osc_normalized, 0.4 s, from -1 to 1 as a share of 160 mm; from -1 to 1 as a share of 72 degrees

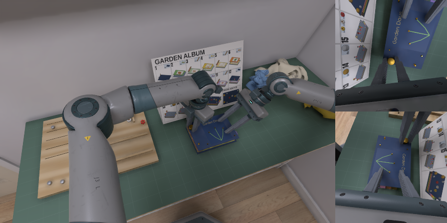R 518 -227 854, 0 58 -81, 100 0 0, 50. L 558 -88 853, 0 0 -100, -94 -33 0, 24. Base. Camera 223 143 1522, 54 -19 -82, -32 -95 1

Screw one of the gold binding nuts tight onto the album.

[0.000, 0.000, 0.000, 0.000, 0.000, 0.000, 0.22, -0.003, -0.001, 0.000, 0.000, -0.001, 0.315, 0.39, 0.000, 0.000, 0.000]
